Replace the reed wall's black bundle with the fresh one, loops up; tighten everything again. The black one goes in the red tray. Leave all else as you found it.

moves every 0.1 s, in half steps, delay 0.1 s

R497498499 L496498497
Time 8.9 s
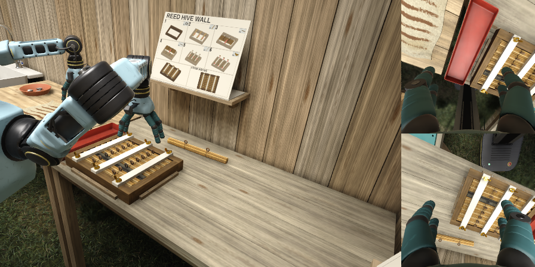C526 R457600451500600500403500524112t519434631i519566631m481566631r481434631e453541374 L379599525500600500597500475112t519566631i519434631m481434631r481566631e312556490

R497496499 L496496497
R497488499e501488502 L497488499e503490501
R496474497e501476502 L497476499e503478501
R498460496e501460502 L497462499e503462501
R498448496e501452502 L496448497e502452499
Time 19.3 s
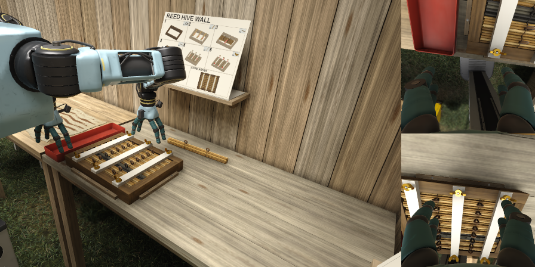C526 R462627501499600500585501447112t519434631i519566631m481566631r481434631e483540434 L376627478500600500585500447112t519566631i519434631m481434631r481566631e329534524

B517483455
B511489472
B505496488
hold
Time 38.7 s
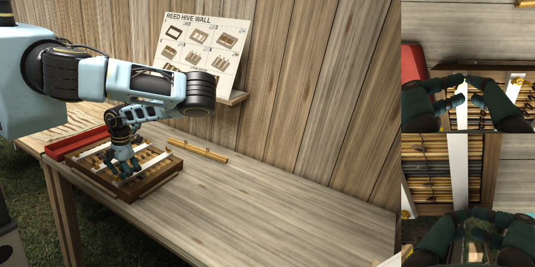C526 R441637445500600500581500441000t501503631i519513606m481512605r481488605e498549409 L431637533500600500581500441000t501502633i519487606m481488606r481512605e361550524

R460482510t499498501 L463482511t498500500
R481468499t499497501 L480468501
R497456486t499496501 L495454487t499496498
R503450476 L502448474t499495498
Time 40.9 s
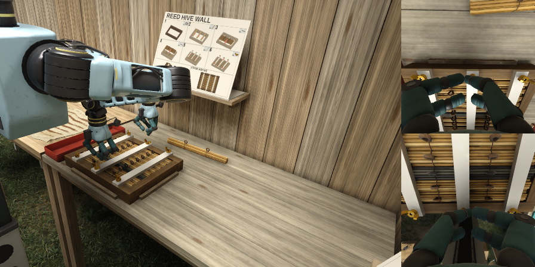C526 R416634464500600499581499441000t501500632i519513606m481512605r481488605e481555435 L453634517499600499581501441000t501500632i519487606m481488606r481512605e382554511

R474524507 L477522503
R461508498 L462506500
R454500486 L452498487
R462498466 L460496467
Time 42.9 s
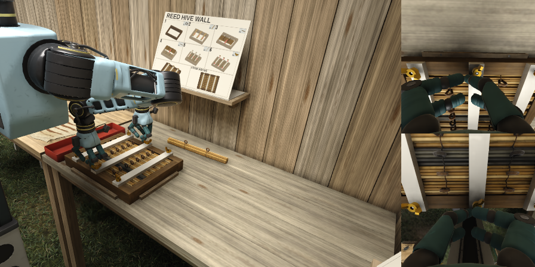C526 R408637458500600500581500441000t502501632i519513606m481512605r481488605e478557437 L446637511500600500581500441000t502498632i519487606m481488606r481512605e377553516

R557500493t499499500 L557502493
R551502523 L550502521
R534500543t499503499 L530502541
R506500555t500504498 L503500553t499503501
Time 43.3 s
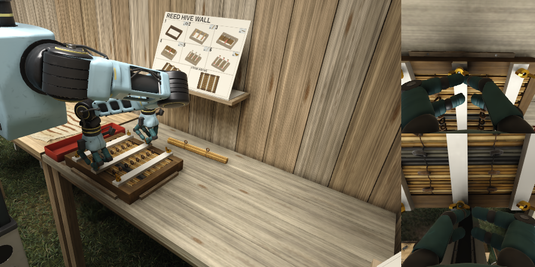C526 R416637457499600500581500441000t501497633i519513606m481512605r481488605e483555433 L455637510499600500581500441000t501497631i519487606m481488606r481512605e384555509

R480500553 L477500551t499502501
R455500535 L455498535t499501500
R444500509 L442498510
R447500480 L446498479e460480537
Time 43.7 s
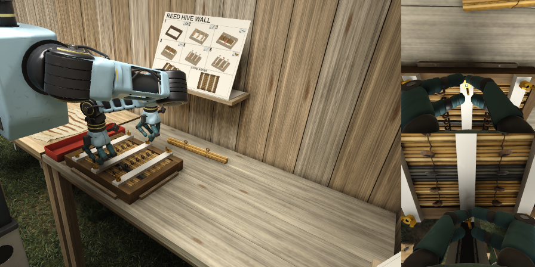C526 R414638465500600499581500441000t502504631i519513606m481512605r481488605e478556438 L452637517500600500581500441000t501503633i519487606m481488606r481512605e379554514

R460498458 L458498454t499496498e474484523
R486498444 L485498442
R515498442t499498501 L513496443
R540500461 L540498461
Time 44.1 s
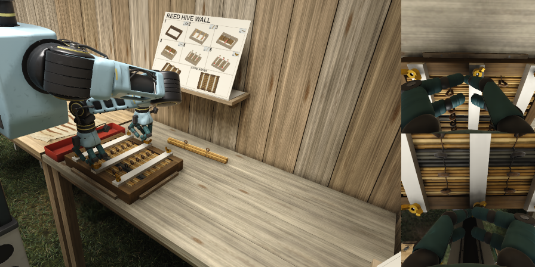C526 R408637459500600500581500441000t501500632i519513606m481512605r481488605e478557438 L446637512500600500581500441000t501497631i519487606m481488606r481512605e377552516

R555500485t499500500 L554500483
R552502513 L552502513
R539500536t499503499 L539502536t499504501
R515500551 L512500548t499504501
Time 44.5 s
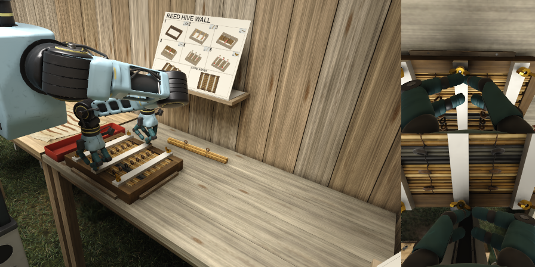C526 R416637457500600500581500441000t501497633i519513606m481512605r481488605e483555433 L454637509499600500581500441000t501497631i519487606m481488606r481512605e384554509

R490500555t500503498 L487498552t499503501
R462500540 L461498541
R444500518t500499500 L445498520
R443498490 L443498490
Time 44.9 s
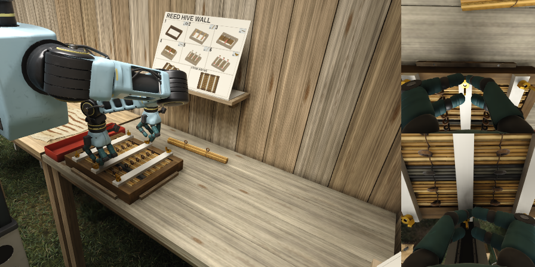C526 R414638464500600500581500441000t502504631i519513606m481512605r481488605e479556437 L453637517500600500581500441001t501504634i519487606m481488606r481512605e380554513

R455498465t499496502 L451498463t499496498
R477498447e502500499 L476498442t498496498
R505498441t499496501 L502496440
R533498455 L534498453t498499499
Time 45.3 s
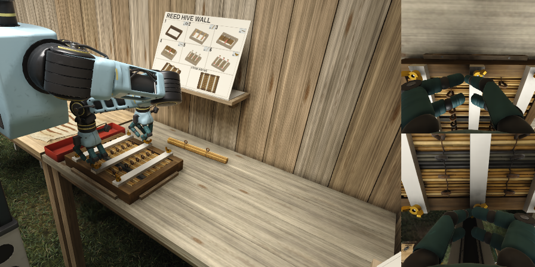C526 R408637460500600500581500441000t501500633i519513606m481512605r481488605e477557438 L446637512500600500581500441000t501498632i519487606m481488606r481512605e376552516

R551498477 L551500473
R556500507t499503499 L554500503
R547500529 L544500529t499503501
R522500547t499505498 L521500548t499504501
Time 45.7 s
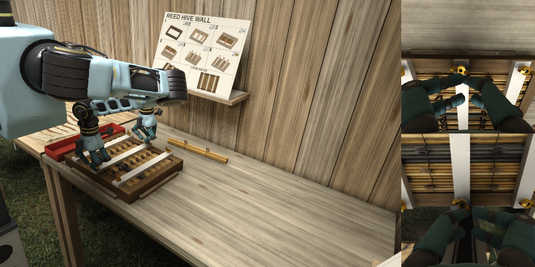C526 R415637456500600500581500441000t501497634i519513606m481512605r481488605e483554434 L454637509499600500581500441000t501496631i519487606m481488606r481512605e384554510

R498500556 L495500555t499504501
R470500545t500501499 L467498545t499503501
R453496527 L451496528t499501500
R461484512t499498500 L463482511
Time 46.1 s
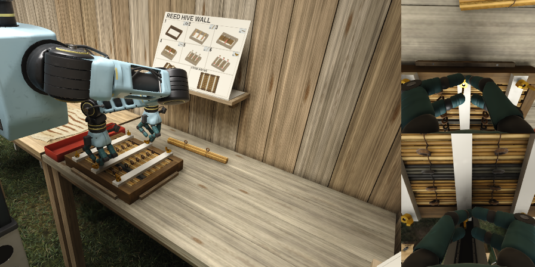C526 R415637464500600500581500441000t501504631i519513606m481512605r481488605e479554437 L454637516500600500581500441000t501503634i519487606m481488606r481512605e381554512

R481468499t499496501 L479468500t499497498
R497454486 L494454485t499493497
R503450476t499497501 L500448475
R506456472 L503454471
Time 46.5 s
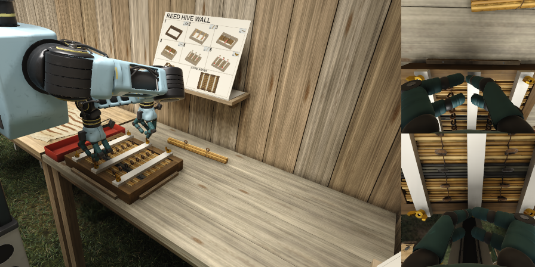C526 R412632464500600500581500441000t501501632i519513606m481512605r481488605e480552438 L450632517500600500581500441000t501501633i519487606m481488606r481512605e378550516

R504464473 L504464473t500499500
R501478481 L501478481
Rt500501500
hold
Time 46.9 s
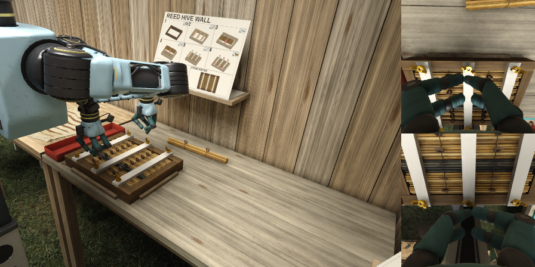C526 R413626460500600500581500441000t501500632i519513606m481512605r481488605e482550436 L451626513500600500581500441000t501499632i519487606m481488606r481512605e378548516

hold
L499498498
hold
hold
hold
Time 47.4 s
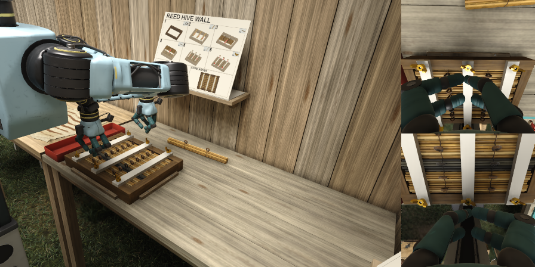C526 R413626460500600500581500441000t501501632i519513606m481512605r481488605e482550436 L451626513500600500581500441000t501499632i519487606m481488606r481512605e378548516

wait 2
Lt501504501i500499503m500498503r500502504
Lt505520505i500489515m500488515r500512516
Lt509541505i500469525m500468525r500532525
Lt513551501i500456523m500456523r500544523
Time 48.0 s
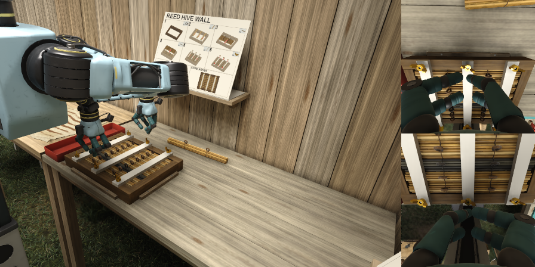C526 R413626460500600500581500441000t501501632i519513606m481512605r481488605e482550436 L451626513500600500581500441024t505517637i519477619m481477619r481523619e378548516

Lt512546495i500461513m500461513r500539513
Lt508530493
Lt505516495i500485499m500485499r500515499
hold
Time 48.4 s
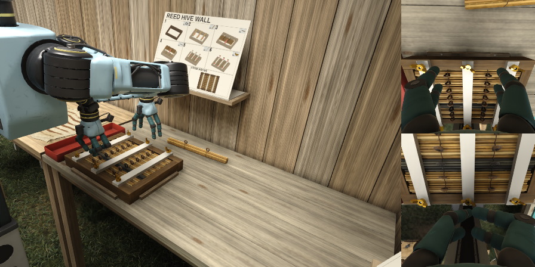C526 R413626460500600500581500441000t501501632i519513606m481512605r481488605e482550436 L451626513500600500581500441109t517564632i519439632m481439632r481561632e378548516

Lm500495499
Rt501496501i500501503m500502503r500498503
Rt505480505i500512515m500512515r500488515
Rt510459505i500532525m500532525r500468525
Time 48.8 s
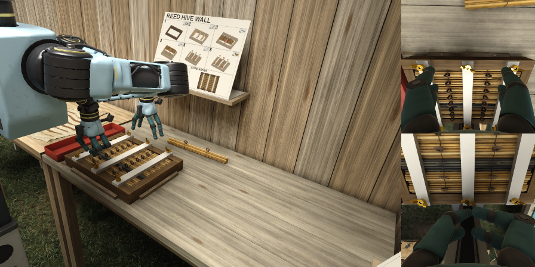C526 R413626460500600500581500441003t502495634i519515610m481515609r481485609e482550436 L451626513500600500581500441112t518566631i519434631m481434631r481566631e378548516

Rt513445500i500544523m500544523r500456523
Rt512457496i500539513m500539513r500461513
Rt507470493
Rt505486495i500515499m500515499r500485499
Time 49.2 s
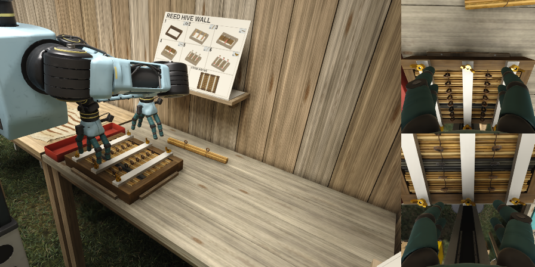C526 R413626460500600500581500441101t516441634i519559632m481558632r481442632e482550436 L451626513500600500581500441112t518566631i519434631m481434631r481566631e378548516

hold
Ri500504499
R499502498500506500500t500511500i500489500m500488500r500512500 L499502498500504500500t500488500i500512500m500512500r500488500
R500506500500514500500i500488500m500488500r500512500 L499506498500514500500
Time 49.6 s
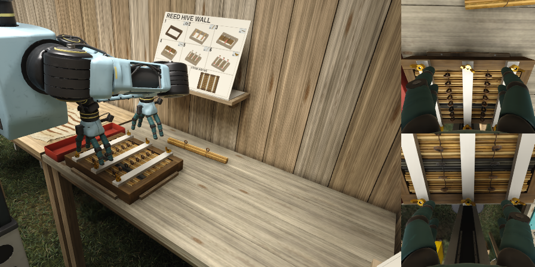C526 R413626460500600500580500441111t519437632i519564632m481564631r481436631e482550436 L451626513500600500580500440112t518564632i519436632m481436632r481564632e378548516

R500510500500524500500t500511500m500489500r500511500 L498510501500526500500t500490499i500511499r500489499
R500510500500534500500t500510499i500491499m500490499r500510499 L498508501500538500500t500491499i500510499m500510499r500490499
R500508500500542500500t500510499i500490499m500489499r500511499 L498508501500544500500t500489500i500511500m500510500r500489500
R500506500500546500500t500511500i500490500m500489500r500511500 L497506499500548500500t500488500i500512500m500511500r500488500
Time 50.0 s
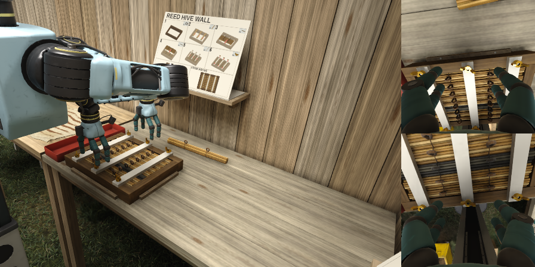C526 R413628460500600500569500428082t518452631i519550631m481549631r481451631e482552436 L451628513499600500568500426083t518549631i519450631m481450631r481550631e379549515

R499506498500546500500t500512500i500489500m500488500r500512500 L497506499500550500500t500488500i500512500m500511500r500488500
R499506498502546499500t500512500i500488500m500488500r500513500 L497506499499550498500t500489500i500511500m500511500r500489500
R499506498502546499500t500512500i500489500m500488500r500512500 L499506498499550498500t500488500i500512500m500511500r500488500
R499508498500548500500t500512500i500489500m500488500r500512500 L499506498501548497500t500488500i500512500m500511500r500488500
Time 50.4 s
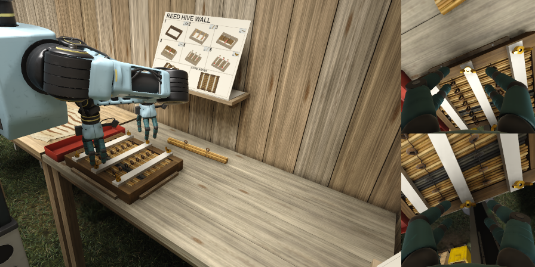C526 R413629461500600500547500411055t518466631i519537631m481536631r481465631e482555434 L451629513500600500543500410055t518535631i519463631m481462632r481537631e379549515

R499508498500546500500t500512500i500488500m500488500r500512500e500510496 L499506498502548499500t500488500i500512500m500512500r500488500
R499508498500546500500t500512500i500488500m500488500r500512500 L497506499500548500500t500488500i500512500m500512500r500488500
R497506499500546500500t500511500i500487500m500488500r500512500 L497506499500550500500t500488500i500513500m500513500r500488500
R497506499500546500500t500505500i500488500m500493500r500505500 L497508499500550500500t500494500i500511500m500512500r500489500
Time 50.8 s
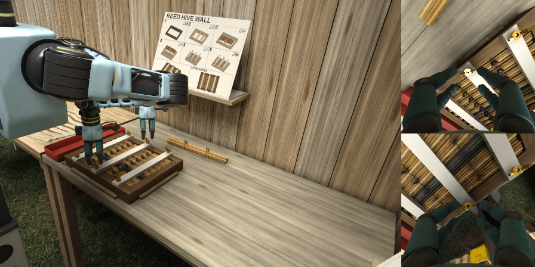C526 R413631460500600500521500402028t518480631i519524632m481522631r481478631e482557434 L451630513500600500516500401027t518520631i519477631m481476632r481523631e379550515

R497506499500546500500t500504500i500494500m500495500r500505500 L499506498500550500500t500496500i500506500m500506500r500494500
R499506498500546500500t500501500m500499500r500502500 L499506498500548500500t500498499i500502499m500503499r500498499
R499506498500546500500t500506498i500493497m500492497r500509497 L499506498500548500500t500494498i500507497m500507497r500494497
R499506498500546500500t500501500i500497500m500497500r500503500 L499506498500548500500t500499500i500502500m500503500r500498500
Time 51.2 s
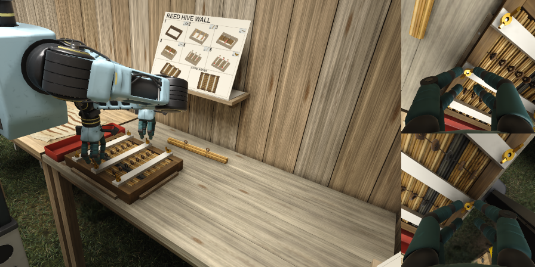C526 R413632461500600500493500400017t518484631i519517631m481517631r481483631e482560432 L451632513500600500487500401015t518515631i519484631m481483631r481517631e379551515

R499508498500546500500t500505499i500492498m500493498r500507498 L497506499500550500500
R499508498500548500500t500498501i500501501m500501501r500499501 L497506499499550498500m500499501
R499508498500548500500 L497508499499550498500
R499506498500546500500 L499508498500548500500
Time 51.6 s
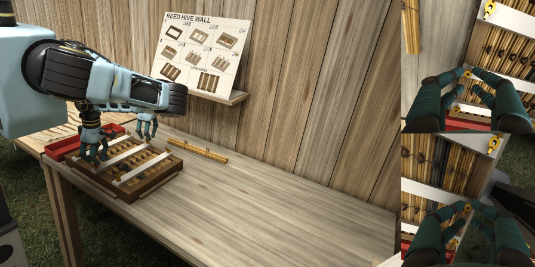C526 R413633461500600500466500406012t518486631i519514631m481514630r481486630e482563430 L451633513500600500458500409014t518515631i519485631m481485631r481515631e379551514

R497506499502546499500 L499506498500548500500
R497506499502546499500 L498506496500548500500
R499506498499546498500 L496506497500550500500
R499506498500546500500 L497506499502550499500
